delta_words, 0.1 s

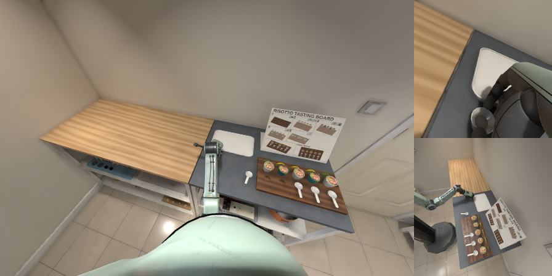R 32 776 583, -14 98 10, 47 -2 88, 20, tips 22 28 129, 23 82 131, 8 53 89, -13 48 80. Base. Camera 787, 0 73 68, 100 0 0

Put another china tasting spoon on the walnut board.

R down 1 close 2t500501498i500497498m500500499r500500499 B500500500
